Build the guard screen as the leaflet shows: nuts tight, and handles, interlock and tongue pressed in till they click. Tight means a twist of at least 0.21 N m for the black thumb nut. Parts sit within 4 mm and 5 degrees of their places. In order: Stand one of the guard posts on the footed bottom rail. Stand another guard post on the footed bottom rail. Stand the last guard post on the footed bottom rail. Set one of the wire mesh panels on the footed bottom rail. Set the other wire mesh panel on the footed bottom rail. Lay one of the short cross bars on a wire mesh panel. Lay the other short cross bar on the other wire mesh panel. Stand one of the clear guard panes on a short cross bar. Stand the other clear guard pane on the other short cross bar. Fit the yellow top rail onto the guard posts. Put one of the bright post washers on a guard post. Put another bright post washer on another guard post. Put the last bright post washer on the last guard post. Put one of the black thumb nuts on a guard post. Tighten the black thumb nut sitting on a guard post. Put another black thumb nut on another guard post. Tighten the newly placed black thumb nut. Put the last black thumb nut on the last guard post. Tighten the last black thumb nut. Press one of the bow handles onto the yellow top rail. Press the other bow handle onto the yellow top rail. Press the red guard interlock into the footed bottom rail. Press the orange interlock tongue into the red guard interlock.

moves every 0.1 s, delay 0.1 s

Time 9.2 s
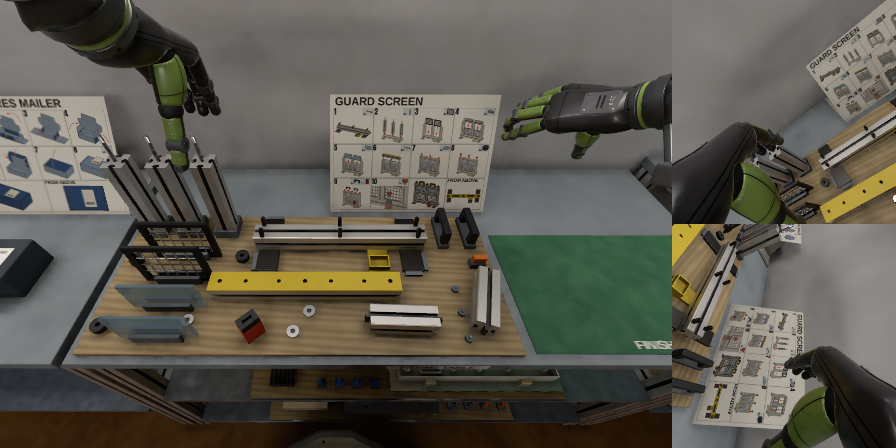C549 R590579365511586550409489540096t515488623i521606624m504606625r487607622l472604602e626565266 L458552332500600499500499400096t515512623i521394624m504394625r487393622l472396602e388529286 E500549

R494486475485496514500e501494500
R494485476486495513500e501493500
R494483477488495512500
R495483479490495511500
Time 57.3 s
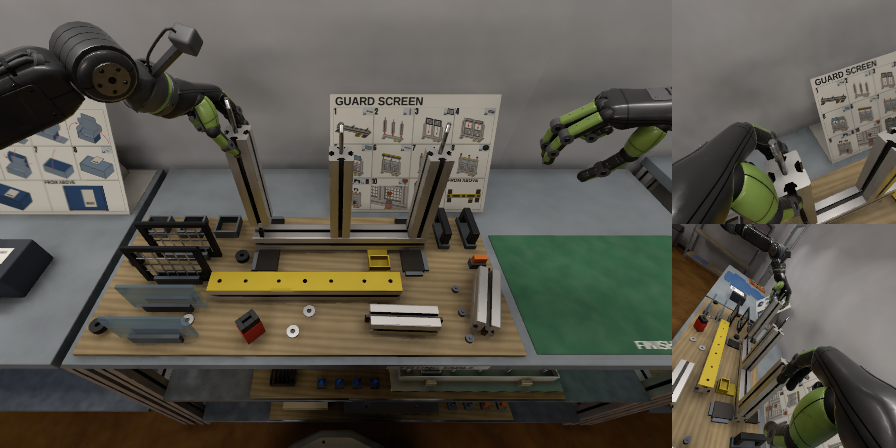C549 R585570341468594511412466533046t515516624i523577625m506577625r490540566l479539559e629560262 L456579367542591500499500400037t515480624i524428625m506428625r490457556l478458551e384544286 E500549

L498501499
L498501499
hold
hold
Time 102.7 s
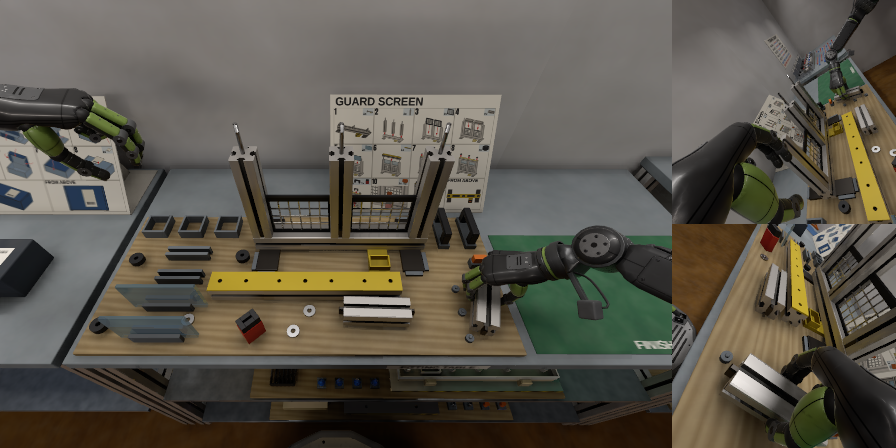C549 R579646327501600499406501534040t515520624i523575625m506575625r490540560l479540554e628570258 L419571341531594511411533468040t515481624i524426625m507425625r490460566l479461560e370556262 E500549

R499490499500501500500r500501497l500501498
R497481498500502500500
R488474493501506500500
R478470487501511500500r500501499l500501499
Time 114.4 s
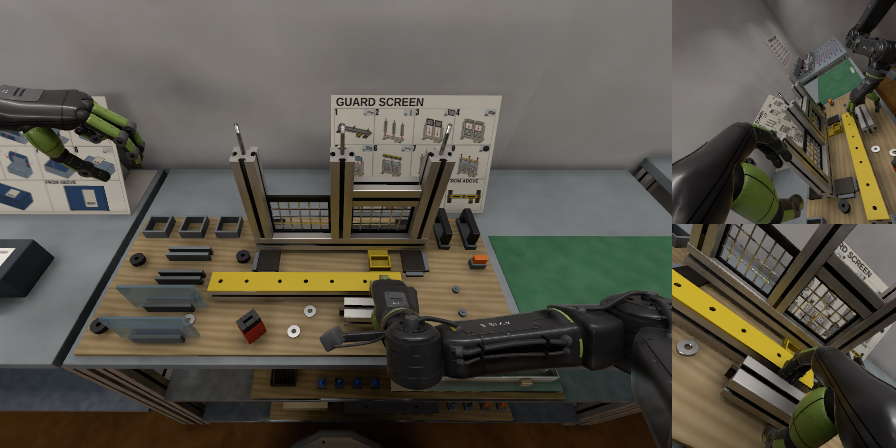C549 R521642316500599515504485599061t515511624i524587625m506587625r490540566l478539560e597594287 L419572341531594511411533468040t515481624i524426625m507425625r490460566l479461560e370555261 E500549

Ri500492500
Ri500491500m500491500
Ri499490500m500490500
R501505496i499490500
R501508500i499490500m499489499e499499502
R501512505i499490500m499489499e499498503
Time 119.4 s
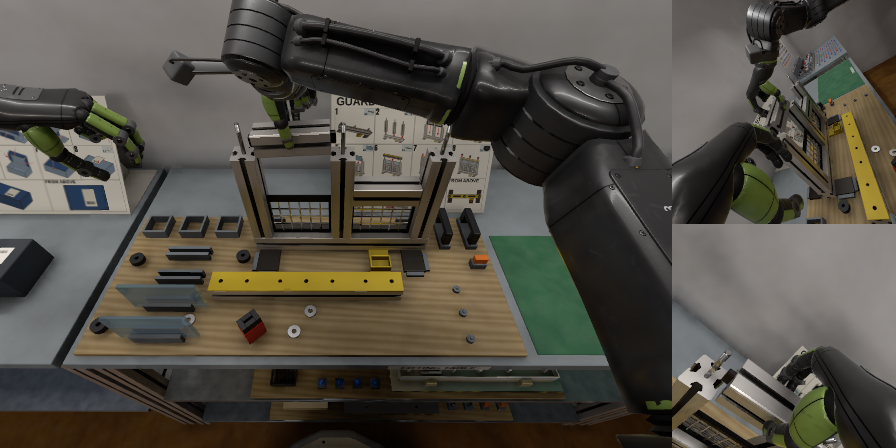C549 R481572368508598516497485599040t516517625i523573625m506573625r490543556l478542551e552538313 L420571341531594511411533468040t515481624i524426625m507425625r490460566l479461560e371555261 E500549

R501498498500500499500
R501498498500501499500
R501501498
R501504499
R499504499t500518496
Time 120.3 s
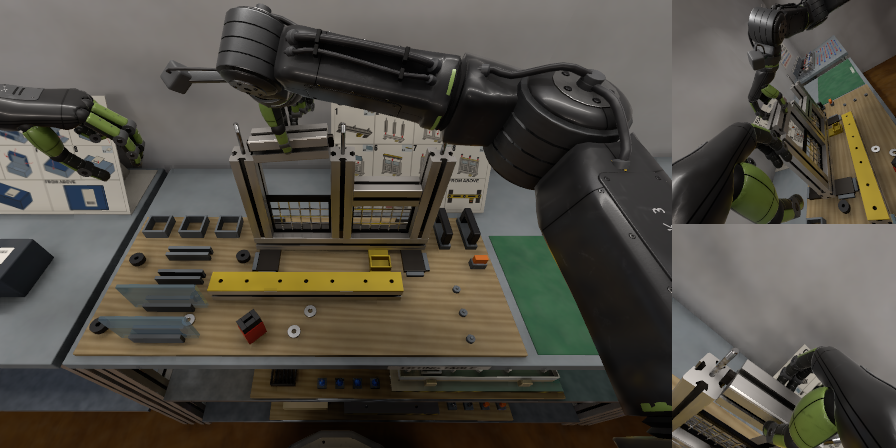C549 R480576368510598515498485599041t516517624i523572625m506572625r490543556l478542551e550540313 L420571341531594511411533468040t515481624i524426625m507425625r490460566l479461560e371555261 E500549

R505510499501500505500e510505501
R505507499500500505500e509506501
R505503499500500504500
R502500498
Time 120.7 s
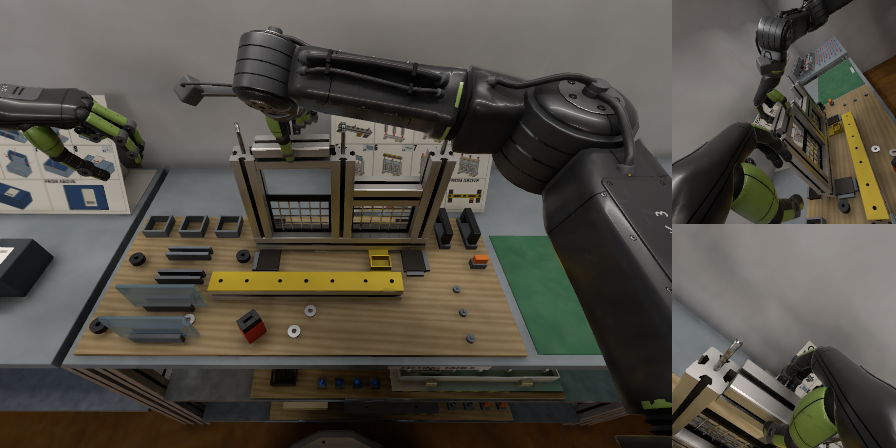C549 R481580368504599516499485599041t516517624i523572625m506572625r490543556l478542551e554542314 L420571341531594511411533468040t515481624i524426625m507425625r490460566l479461560e371555261 E500549

hold
R501498498
hold
R502499499
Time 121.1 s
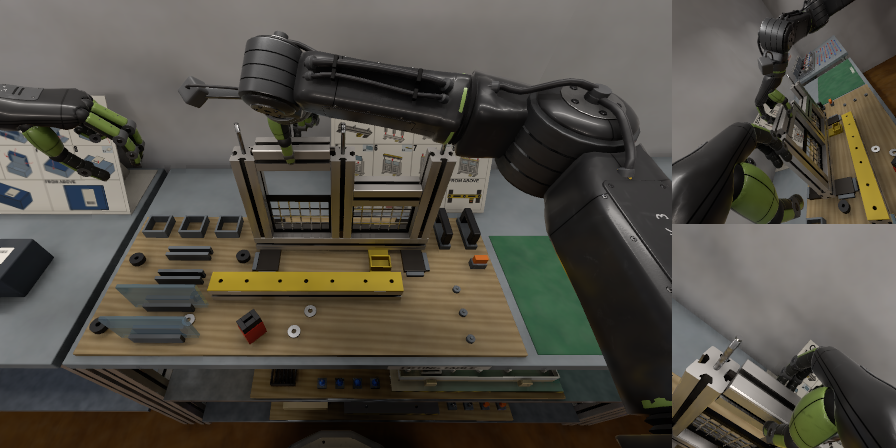C549 R481580368503599516499484599041t516517624i523572625m506572625r490543556l478542551e554542314 L420571341531594511411533468040t515481624i524426625m507425625r490460566l479461560e371555261 E500549

R502507499
R502517499
R501525499
R501530499
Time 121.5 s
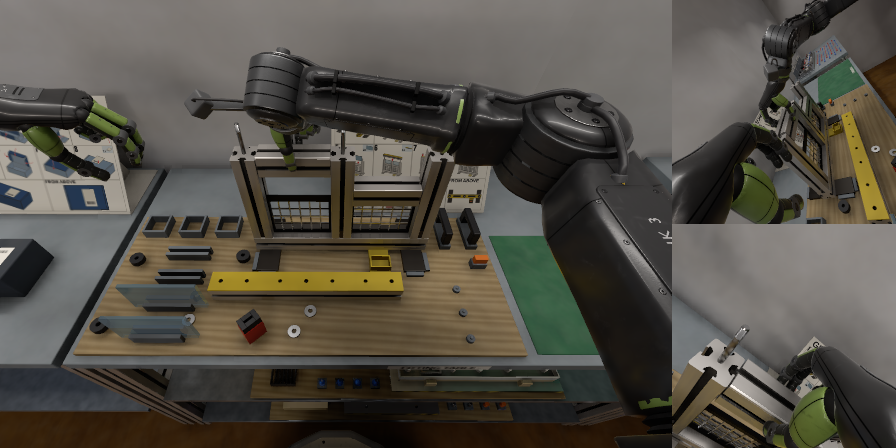C549 R481588368503599516499484599041t516517624i523572625m506572625r490543556l478542551e555546314 L420571341531594511411533468040t515481624i524426625m507425625r490460566l479461560e371555261 E500549

R501529498
R502525498501500501500e499512501
R502519498
R502515498
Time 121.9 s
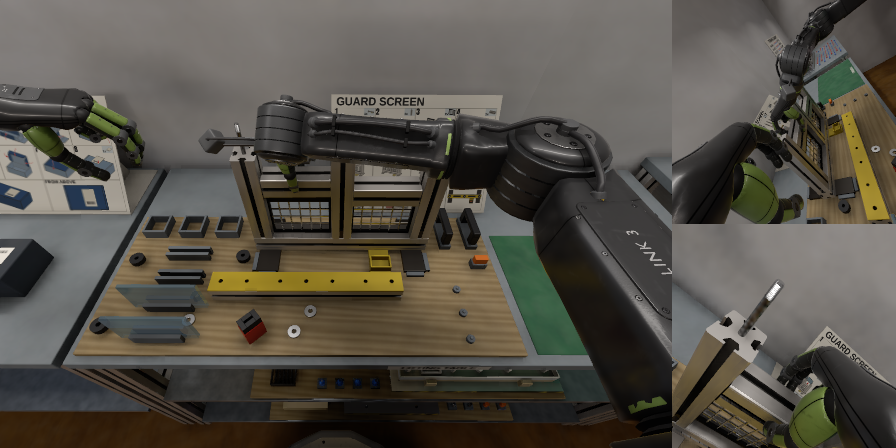C549 R481599368502599517499483599041t516517624i523572625m506572625r490543556l478542551e555552314 L420571341531594511411533468040t515481624i524426625m507425625r490460566l479461560e371555261 E500549

R501511499500501500500
R501507499
R501503499
hold
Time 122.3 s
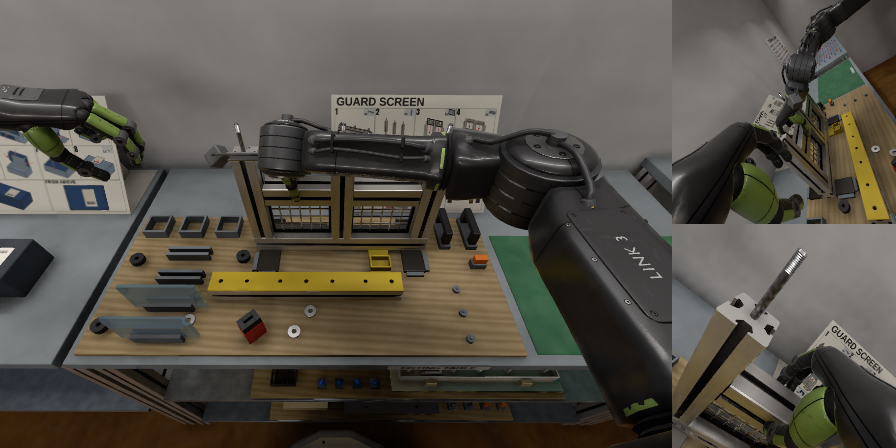C549 R481603368503599517500483599041t516517624i523572625m506572624r490543556l478542551e555555314 L420571341531594511411533468040t515481624i524426625m507425625r490460566l479461560e371555261 E500549

hold
R501500499t500509499i500496499m500495498 L500509496499493501500
Rt500499500i500499500m500499500 L498520492497486503500t500496501i500505501m500505500
Rt500498500i500502500m500502500 L497524489496483503500i500510501
Rt500497500i500505500m500505500 L497523490496483503500t500495500i500504500m500505500
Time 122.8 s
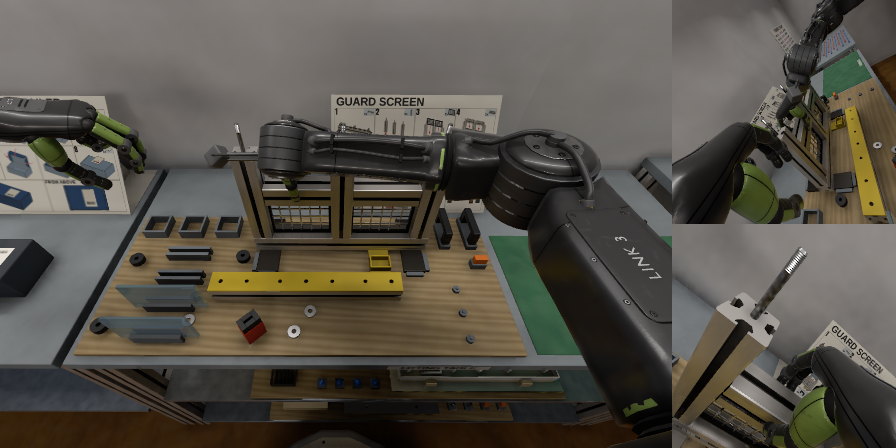C549 R481603368503599517500483599043t516515624i523573625m506573624r490543556l478542551e555555314 L419577339527595512416530456036t515479625i524428626m507428625r490460566l479461560e368555253 E500549

Rt500496500i500508500m500507500r500499502l500499501 L498523491496483503500t500494500i500505500m500505500
R502497499m500506501r500500504l501497503 L498524491496483503500t500497499i500503499m500501499
R502483499t499500500r500498506l500498504 L498524491496483503500t500494498i499506499m500502499r500500499l500500499
R502467496500498500500r500499503l501499506 L497523491496483503500t500498500i499501500r499500500l500501500
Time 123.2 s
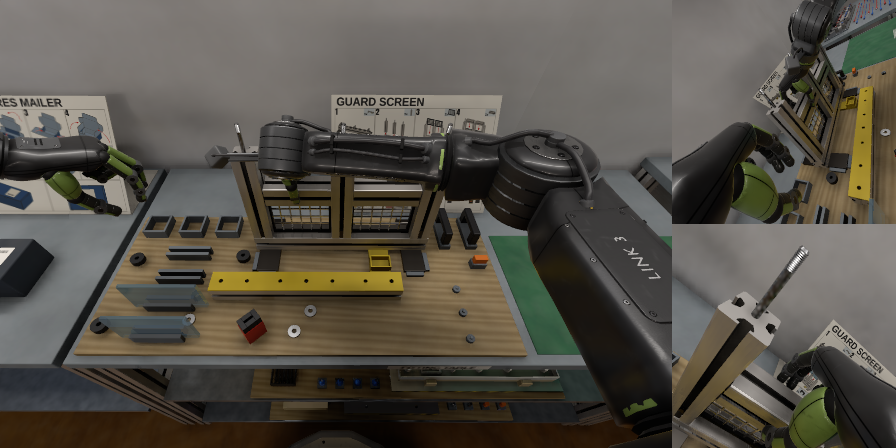C549 R481603368503599516500484599054t516511624i523580625m506580625r490542559l478540553e555554314 L417588335520597512429523434024t516473624i524435625m507432625r490460566l479461560e367553243 E500549

R507460485501493501500r500497504e515479500 L497523490496483503500t500494499i499502500m500504500r500500499l500500499
R513459473502489502500r500498503l501500504e530478498 L498523490496484503500t500491498i500503499m500506499r500500497l500500497e499497489
R519462466502487502500r500499503l500500502e538480495 L499523491496484503500t499500500i501500500m500499500r500500501l500500501
R522467462501486501500 L498525491496483503500t499504502i501497501m500499501r500500501l500500501
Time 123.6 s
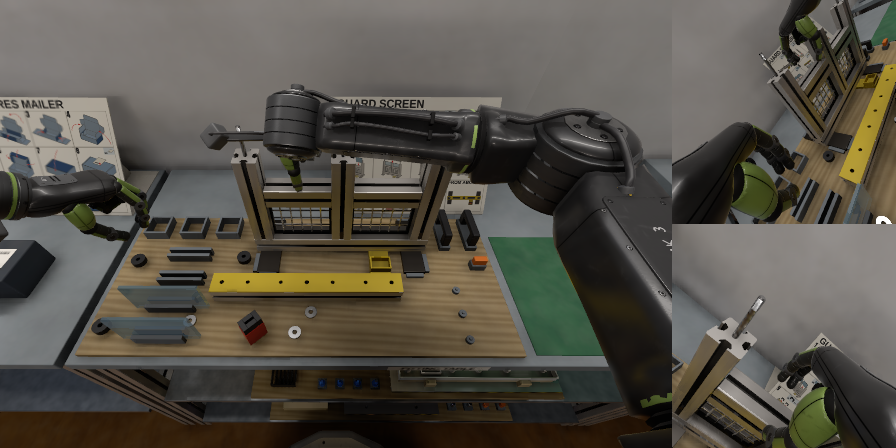C549 R484589363500598518491482598053t515513624i523581625m506580625r490540564l479540558e563547314 L415598332514598511444517419015t516467623i523438625m507436624r490460565l479461558e367551239 E500549

R524467462501486501500r500501501l500500501 L497522491496483504500t500506502r500500502
R527471462501486501500r500501501 L497524491496483503500
R531474463501486501500 L497524493496483503500
R536477465501486502500r500500501 L498524493496483503500
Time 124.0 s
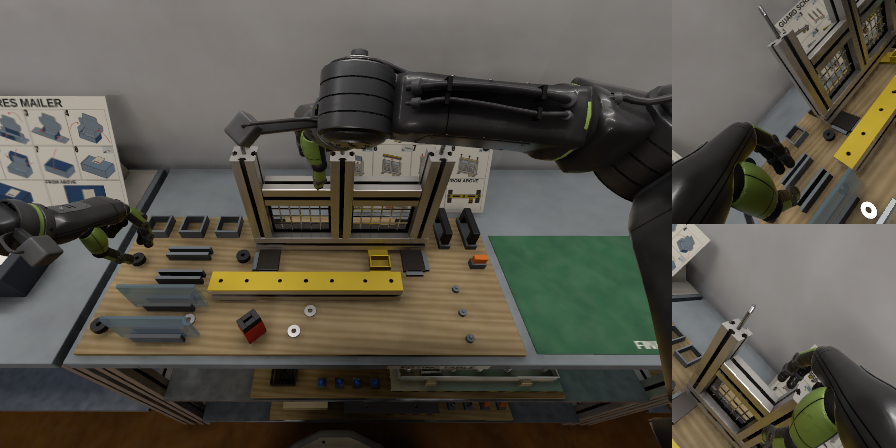C549 R494573345493598520469479593053t515513624i523581625m506580625r490540565l478539560e585541308 L413610328506600507468508406021t515471625i524435626m507435625r490460566l478461559e366551237 E500549

R542483471501486502500 L499524494496483503500
R548488477501486501500e558503463 L500524496496484503500
R552495485501486501500 L500522497497486503500
R554499492501486502500 L501518499498490502500
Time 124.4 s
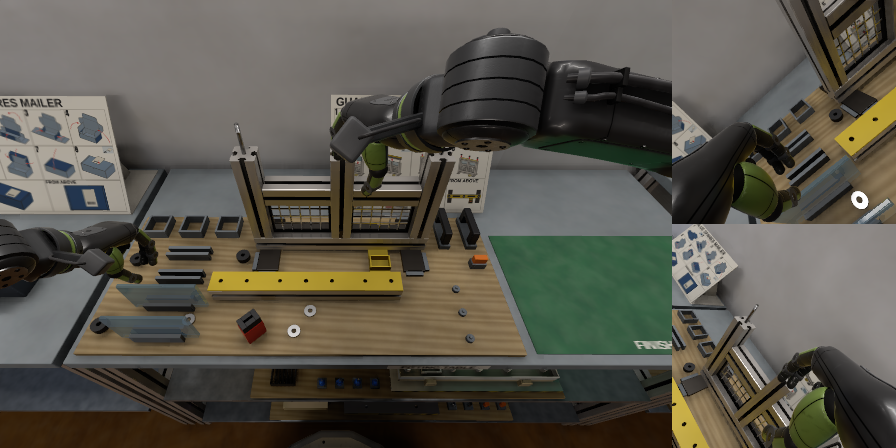C549 R509567335488597521454476585053t515513624i523581625m506580625r490540566l479539560e603541298 L412619326502600502489502401021t515471625i524435626m507435625r490460566l478461559e366553240 E500549

R555502499500486502500 L501511499499495502500
R555503503501486501500
R554502505502486501500
R554501506502486502500 L500498499500500500500
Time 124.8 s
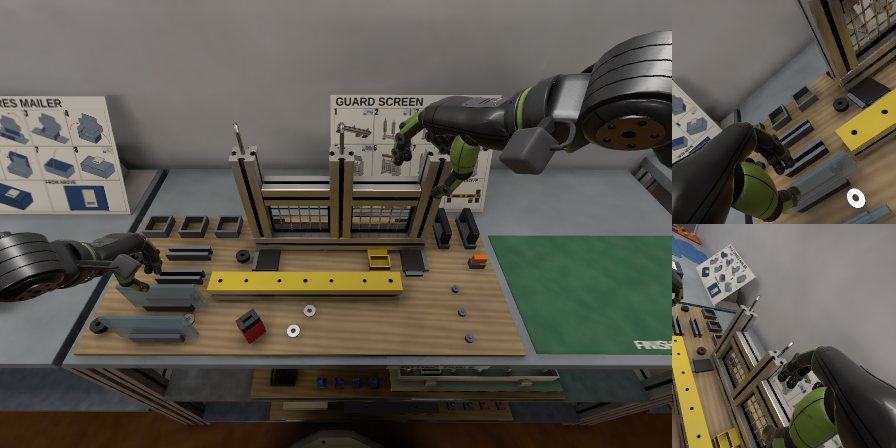C549 R532568334481596519437474573053t515513624i523581625m506580625r490540566l479539560e623548276 L412625326499600500498500400021t515471625i524435626m507435625r490460566l478461559e366556243 E500549

R554499507501486502500
R554498508501486501500
R553497508502486501500
R553497507502486501500
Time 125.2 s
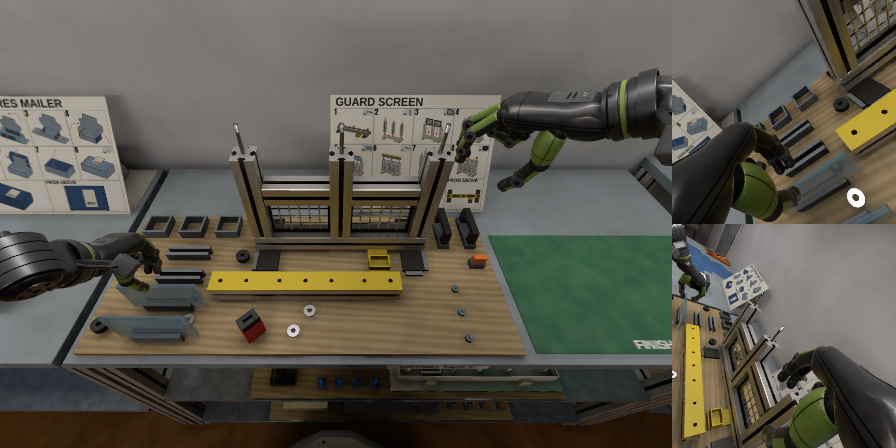C549 R555568337475595516425470559053t515513624i523581625m506580625r490540566l479539560e630552260 L412624326499600500498500400021t515471625i524435626m507435625r490460566l478461559e366556243 E500549

R552497506502486501500
R549500506502486501500e500501503
R541506505502488501500e498501507
R529511504501490500500e498501508
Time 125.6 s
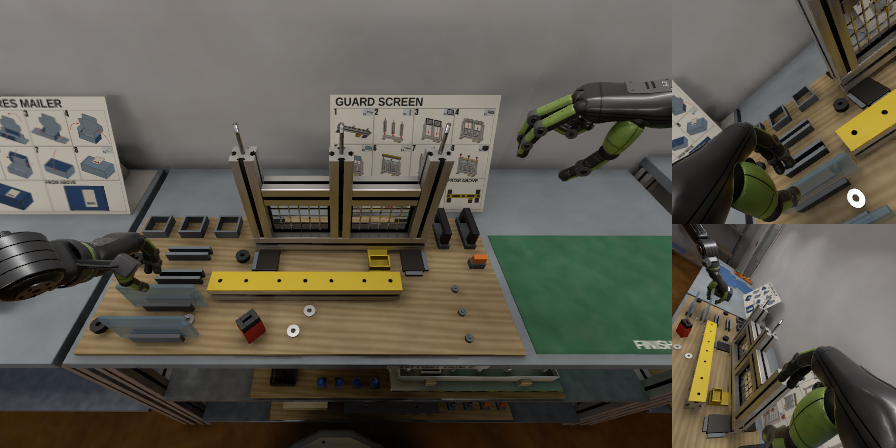C549 R580568341468594513415466539053t515513624i523581625m506580625r490540566l479539560e631553258 L412624326499600500498500400021t515471625i524435626m507435625r490460566l478461559e366556243 E500549

R515508501e498501506
R504502499
hold
hold
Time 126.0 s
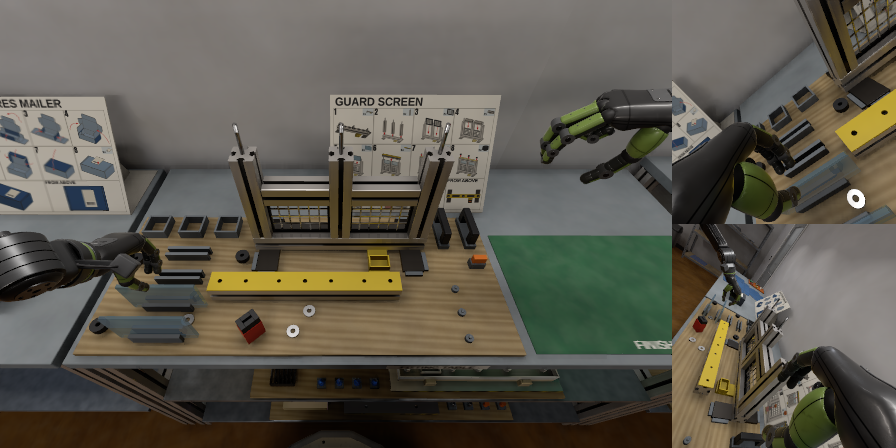C549 R586571341468594512412466533053t515513624i523581625m506580625r490540566l479539560e630553259 L412624326499600500498500400021t515471625i524435626m507435625r490460566l478461559e366556243 E500549

hold
hold
R499499500
R498499500 L499500499
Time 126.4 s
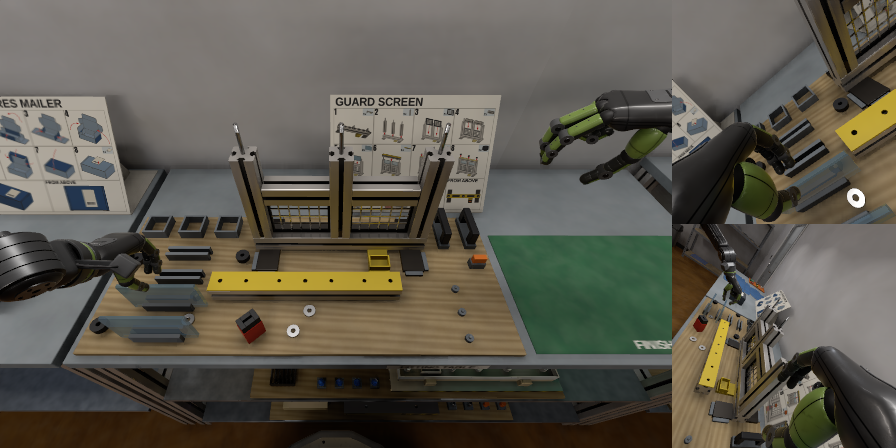C549 R586571341468594512412466534053t515513624i523581625m506580625r490540566l479539560e630553260 L412624326499600500498500400021t515471625i524435626m507435625r490460566l478461559e366556243 E500549

hold
hold
hold
L501508499
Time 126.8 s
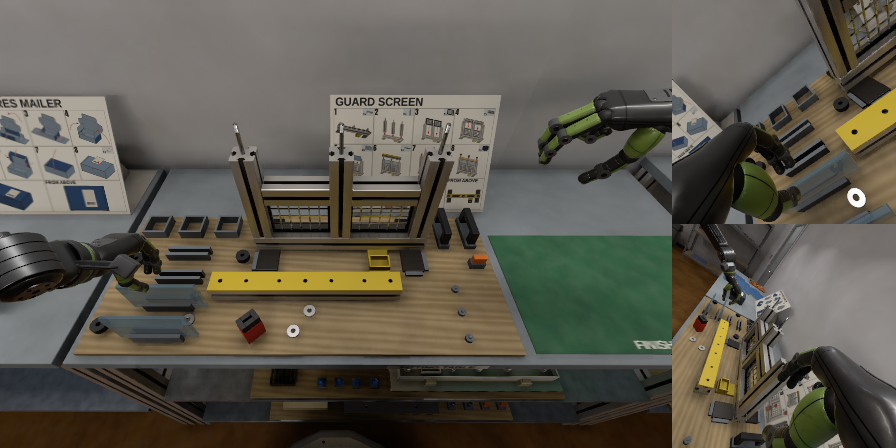C549 R585571341468594512412466534053t515513624i523581625m506580625r490540566l479539560e630553260 L412625326499600500498500400021t515471625i524435626m507435625r490460566l478461559e366555243 E500549

L501517499500499500500
L501519499
L500515499
L500512499
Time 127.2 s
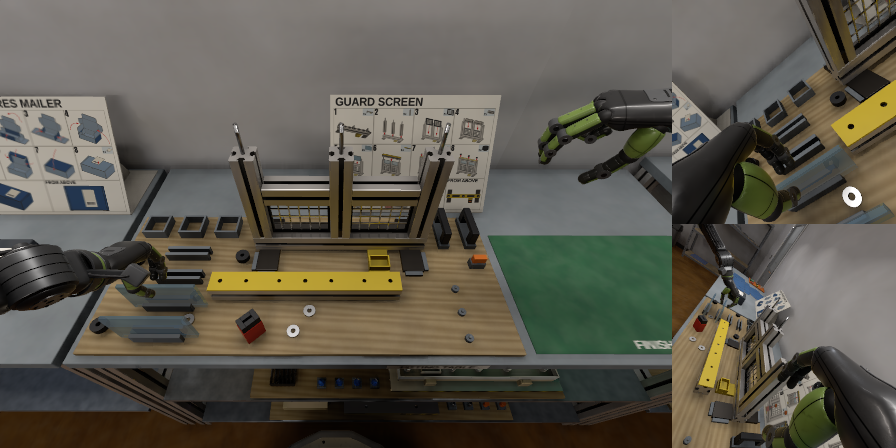C549 R585571341468594512412466534053t515513624i523581625m506580625r490540566l479539560e630553260 L412632325499600500499500400021t515471625i524435626m507435625r490460566l478461559e366558245 E500549

L500508499
L500504499
hold
hold
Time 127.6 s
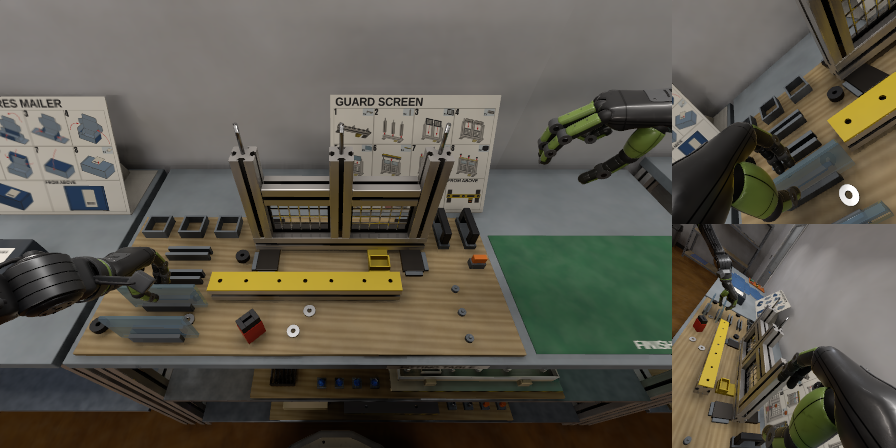C549 R585571341468594512412466534053t515513624i523581625m506580625r490540566l479539560e630553260 L412635326499600500499500400021t515471625i524435626m507435625r490460566l478461559e366559246 E500549

Lt500494500i500506500m500505500
hold
Lt500494500i500507500m500505500
Lt500495500i500507500m500505500
Lt500495500i500507500m500505500
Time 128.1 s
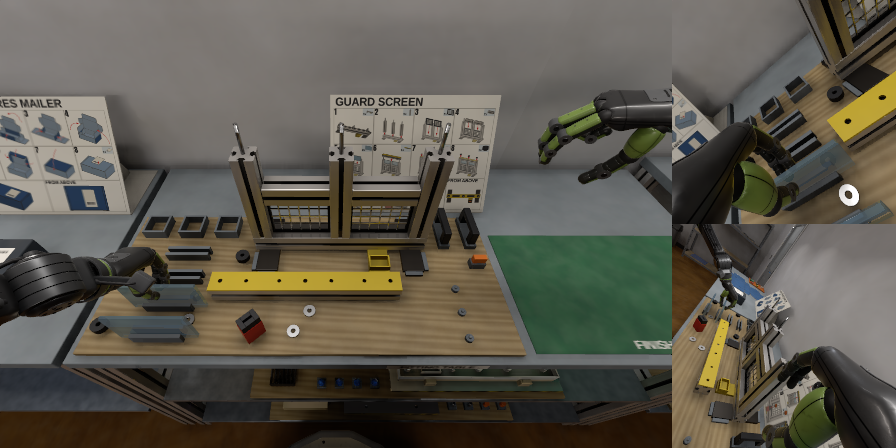C549 R585571341468594512412466534053t515513624i523581625m506580625r490540566l479539560e630553260 L412635326499600500499500400009t515465625i524442626m507441625r490460566l478461559e366559246 E500549

Lt500497500i499507499m500506500
Lt500500499i499502499m500506500
Lt500493498i499505498m500501499
Lt501487496i499506498m499502498r500500498l501500499
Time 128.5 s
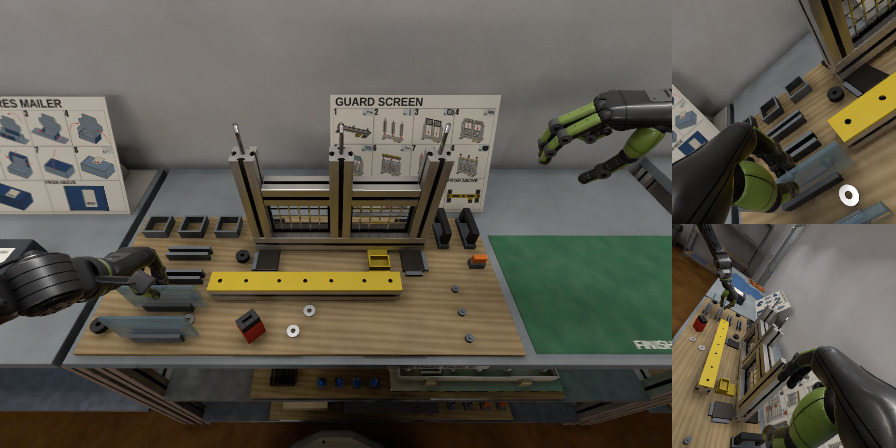C549 R585571341468594512412466534053t515513624i523581625m506580625r490540566l479539560e630553260 L412634326499600500499500400005t515466625i524446626m507446626r490460566l478461559e366559246 E500549

Lt501482495i498508498m499503497r500500497l501500497
Li498509497m499505497
Lm500506497r500500497l501500497
Lr500500497
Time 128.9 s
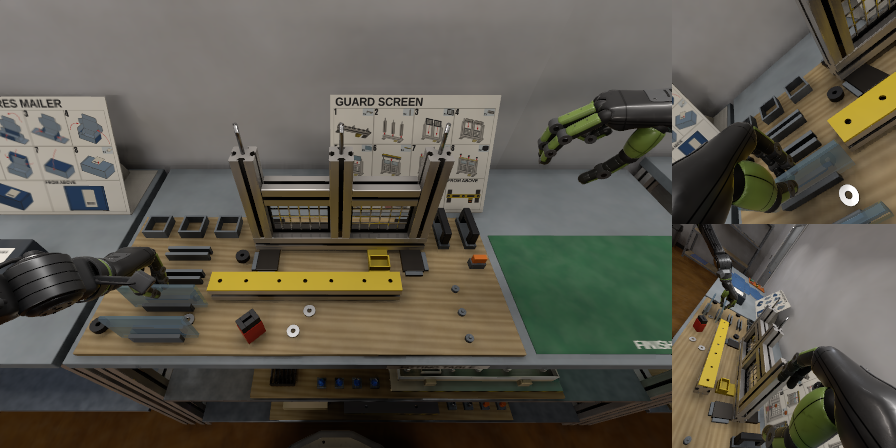C549 R585571341468594512412466534053t515513624i523581625m506580625r490540566l479539560e630553260 L412634326499600500499500400003t515463625i525445627m506445625r490460563l479461557e366559246 E500549

Ll500500498
Lr500500497l500500498
L500498499
L500491499r500499497l500499498
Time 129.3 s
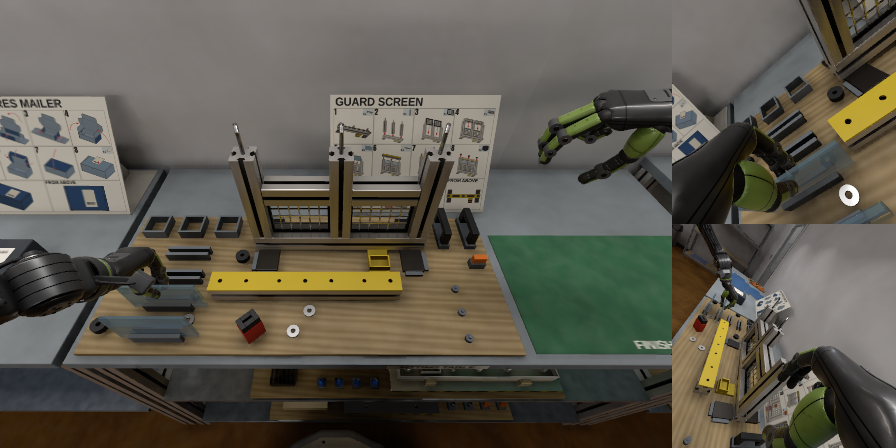C549 R585571341468594512412466534053t515513624i523581625m506580625r490540566l479539560e630553260 L412634325499600500499500400003t515463625i525446626m507445625r490460559l479461554e366559246 E500549

L500481500
L503470503
L507462506r499499499l500499499
L515460512
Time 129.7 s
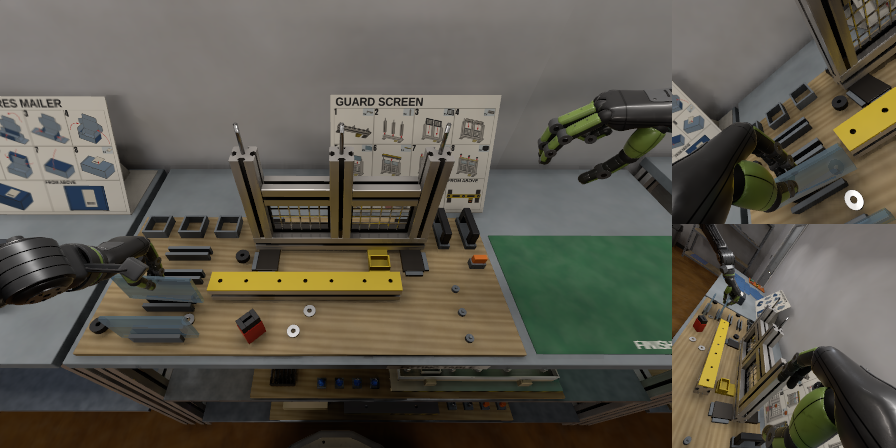C549 R585571341468594512412466534053t515513624i523581625m506580625r490540566l479539560e630553260 L413625327499600500499500400003t515463625i525446626m507444625r490459558l479460552e366557245 E500549

L524461517
L532464518t502485495r500499499l500499499
L535466516e511508539
L537468513500500501500e514506542
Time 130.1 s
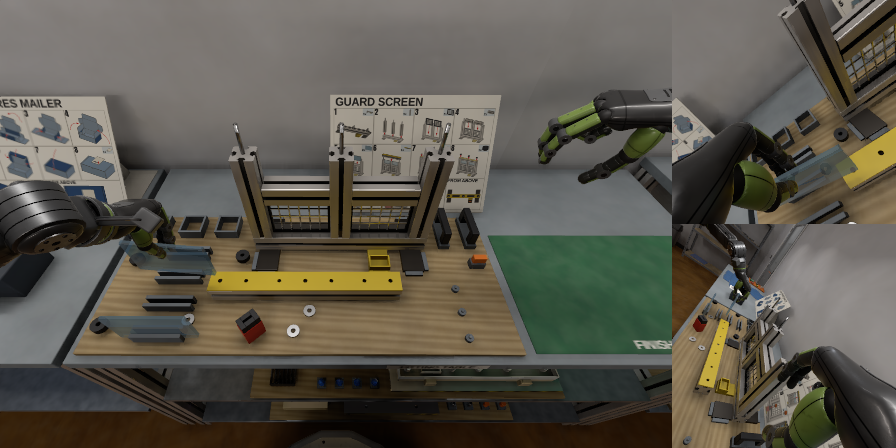C549 R585571342468594511412466534053t515513624i523581625m506580625r490540566l479539560e630553260 L426608335499600500499500400003t515463625i525446626m507444626r490458556l478458551e369560258 E500549

R500499498 L538469512e518503545
L540470511
L539470511500500501500
L539469511
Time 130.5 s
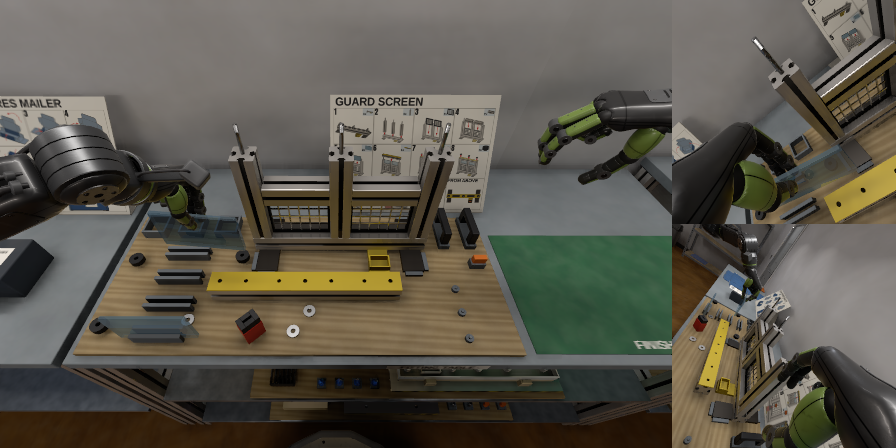C549 R585571341468594512412466534053t515513624i523581625m506580625r490540566l479539560e630553259 L442595340498600500499500400003t515463625i525446626m507444626r490458556l478458551e378561277 E500549

L539470511500500501500
L539470511
L538469511500500501500t503485495r500499499
L537469512e537480533
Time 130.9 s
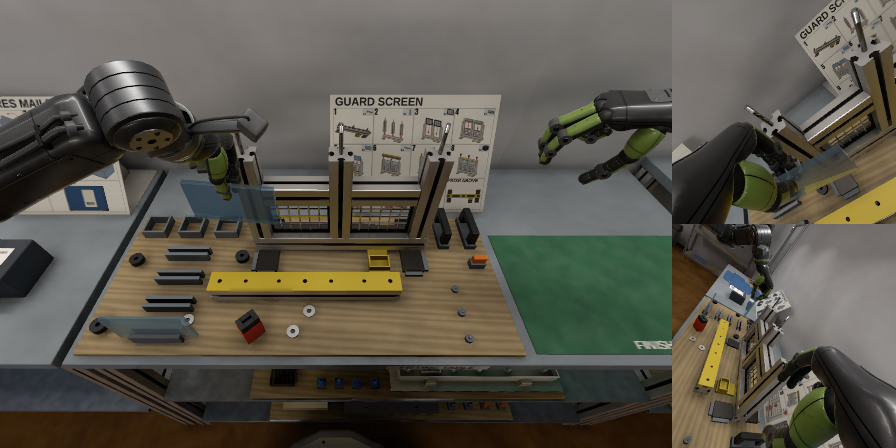C549 R585571341468594512412466534053t515513624i523581625m506580625r490540566l479539560e630553259 L459583346496600500499500400003t515463625i525446626m507444626r490458556l478458551e392557294 E500549

L536468514501500501500
L534467516
L531467518
L525465523
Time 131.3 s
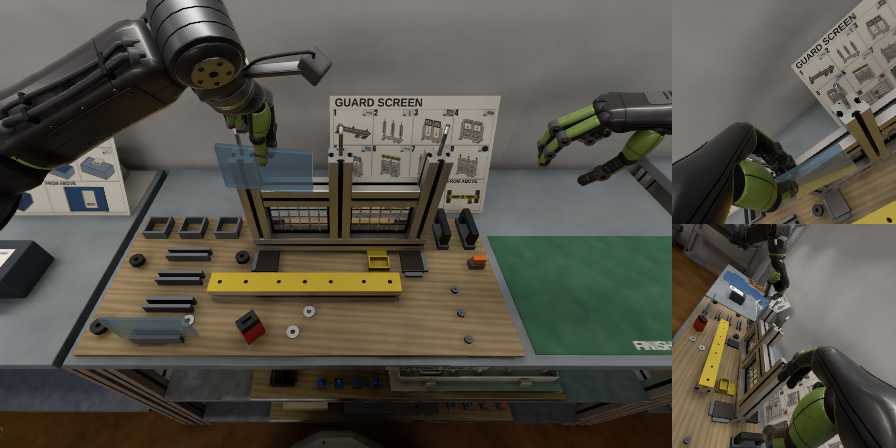C549 R585571341468594511412466534053t515513624i523581625m506580625r490540566l479539560e630553259 L474570354495600500500500400003t515463625i525446626m507444625r490457556l478458551e408548306 E500549

L519466526
L509475528
L501486527
L497500518
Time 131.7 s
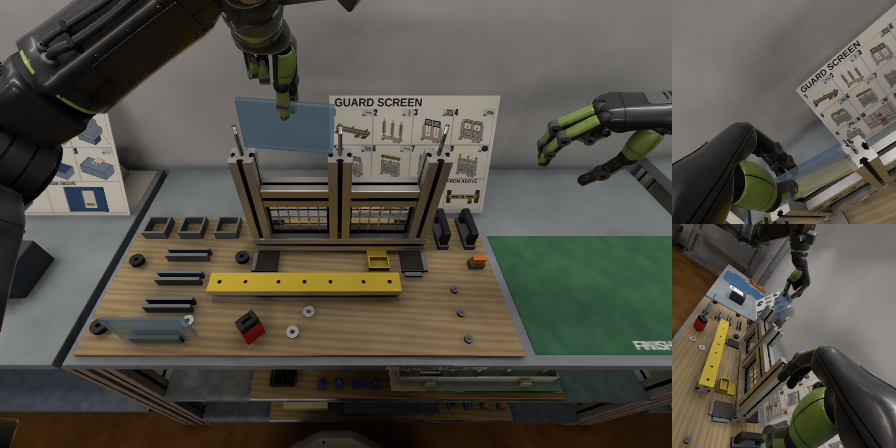C549 R585571341468594512412466534053t515513624i523581625m506580625r490540566l479539560e630553259 L479559366495600500500500400003t515463625i525446626m507444625r490457556l478458551e419542309 E500549

L497511507
L498510500
L498503499
hold
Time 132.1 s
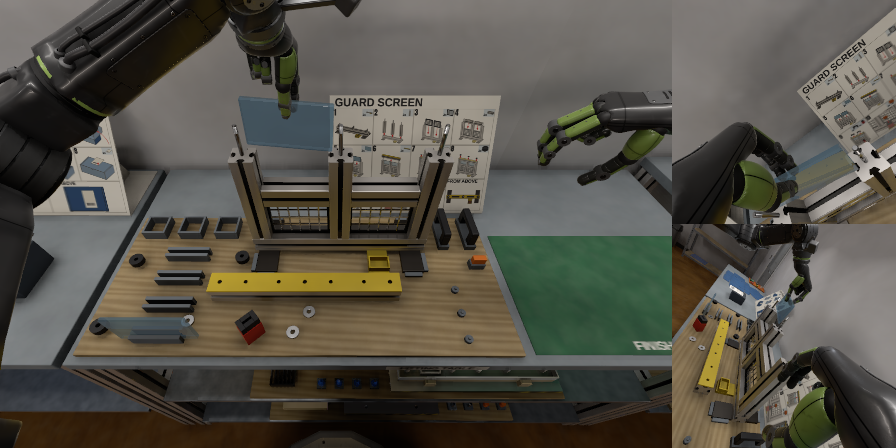C549 R585571341468594512412466534053t515513624i523581625m506580625r490540566l479539560e630553259 L479563368495600501499501400003t515463625i525446626m507444625r490457556l478458551e419544309 E500549

L499499498
L499499498500499500500
L498502498500495500500
L498505498500492499500
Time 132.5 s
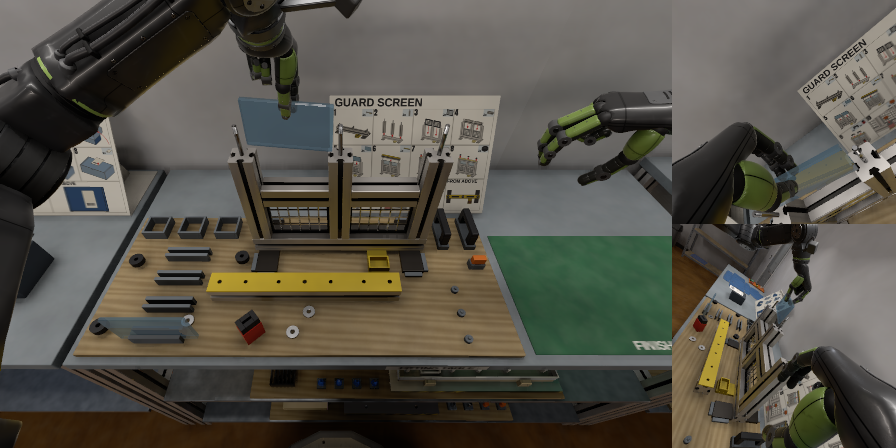C549 R585571341468594512412466534053t515513624i523581625m506580625r490540566l479539560e630553259 L479563368495600500503501400003t515463625i525446626m507444625r490457556l478458551e419544310 E500549

L499504498500494499500t504484495i497509497
hold
hold
hold
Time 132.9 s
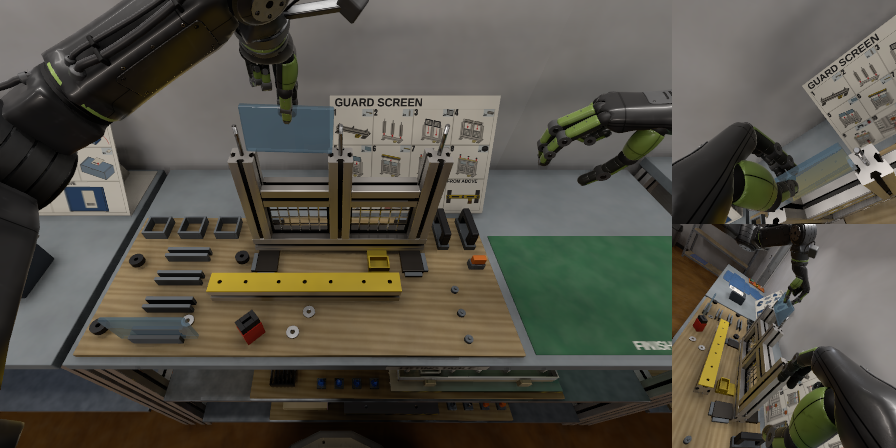C549 R585571341468594512412466534053t515513624i523581625m506580625r490540566l479539560e630553259 L479565368496600500508500400003t516463625i525446627m507444625r490457556l478458551e419545310 E500549

hold
L498498499
hold
L498498498
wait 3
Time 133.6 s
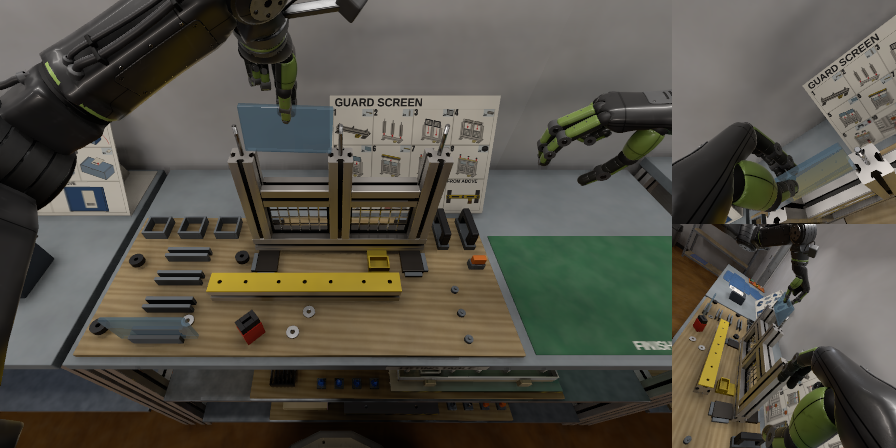C549 R585571341468594512412466534053t515513624i523581625m506580625r490540566l479539560e630553259 L479565368496600500508500400003t516463625i525446627m507444625r490457556l478458551e419545310 E500549

L499499499500502500500
L499499499500503499500
hold
hold
hold
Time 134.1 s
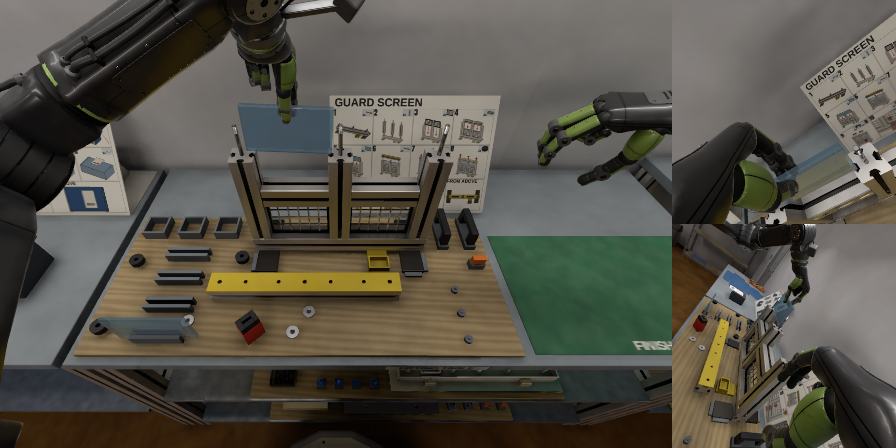C549 R585571341468594512412466534053t515513624i523581625m506580625r490540566l479539560e630553259 L479565368497600500505500400003t516463625i525446627m507444625r490457556l478458551e419545310 E500549

L499501499
L499504499501500500500
L500504499
L501501499
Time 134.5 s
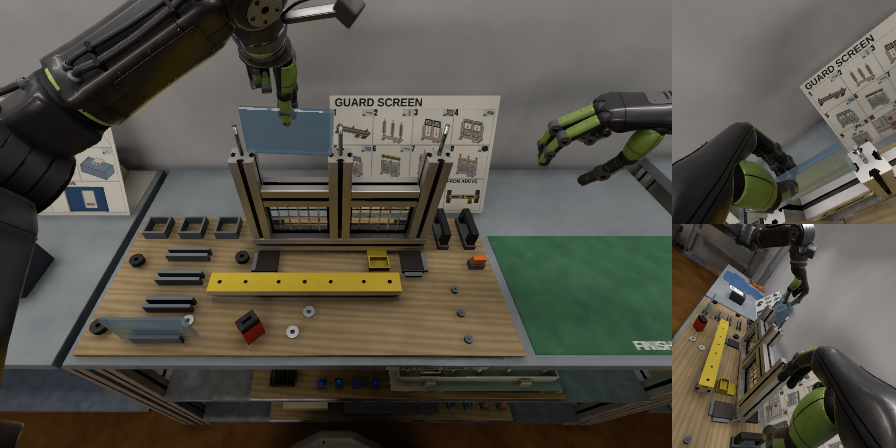C549 R585571341468594512412466534053t515513624i523581625m506580625r490540566l479539560e630553259 L479566368497600501505501400003t516463625i525446627m507444625r490457556l478458551e418546310 E500549

hold
L500499498
L499499498
hold
hold
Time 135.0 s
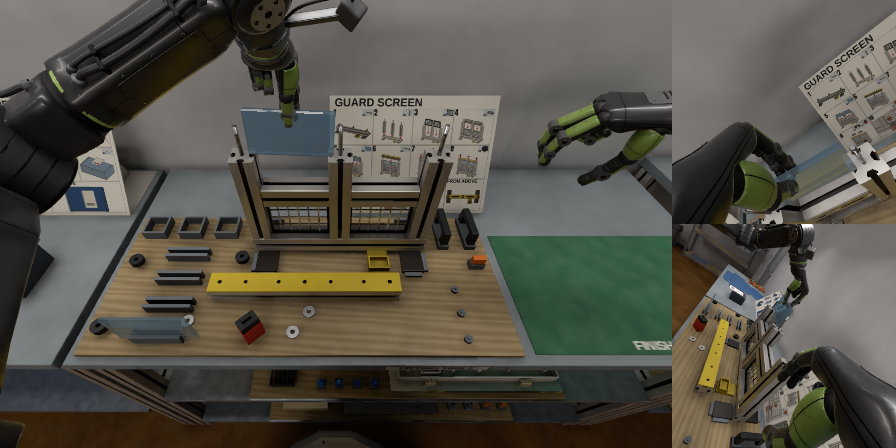C549 R585571341468594512412466534053t515513624i523581625m506580625r490540566l479539560e630553259 L479567368497600501505501400003t516463625i525446627m507444625r490457556l478458551e419546310 E500549

L499501499
L499503498
L499503498
L498503499
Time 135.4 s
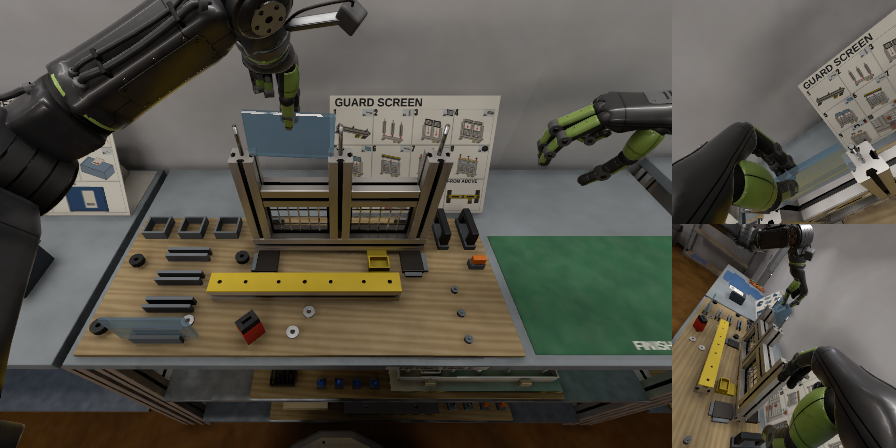C549 R585571341468594512412466534053t515513624i523581625m506580625r490540566l479539560e630553259 L479568367497600501505501400003t516463625i525446627m507444625r490457556l478458551e418547310 E500549

L498503499500500499500e498499499
L498502499
hold
L499498499
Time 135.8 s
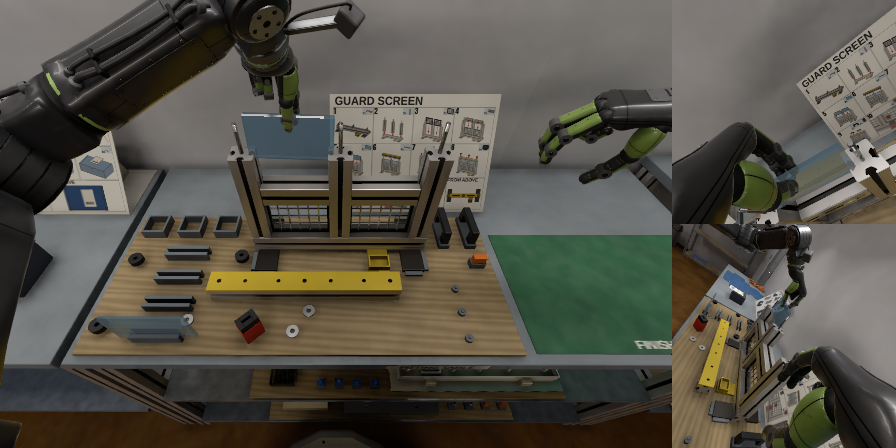C549 R585570341468594512412466534053t515513624i523581625m506580625r490540566l479539560e630553259 L479569368497600501505501400003t516463625i525446627m507444625r490457556l478458551e417546309 E500549

hold
hold
L498509498
L498519498500500499500
L497526499500500498500
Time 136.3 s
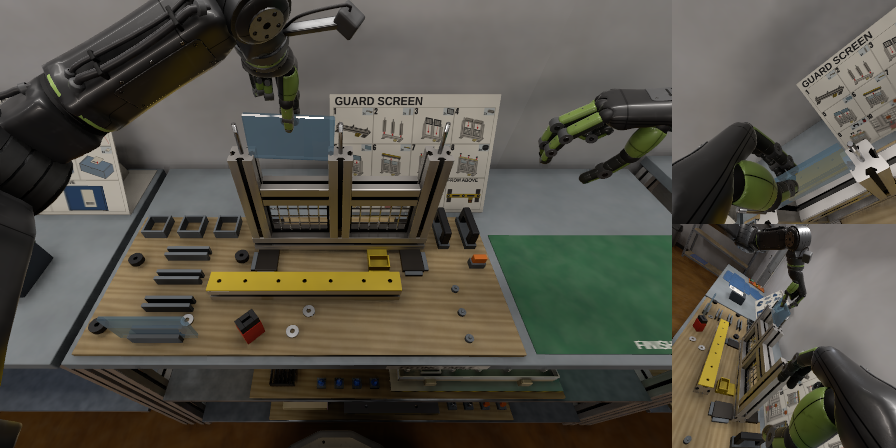C549 R585570341468594512412466534053t515513624i523581625m506580625r490540566l479539560e630553259 L479570368497600501505501400003t516463625i525446627m507444625r490457556l478458551e417547309 E500549

L496527499500500497500t502485494
L497523499
L498517499500500498500
L498512499
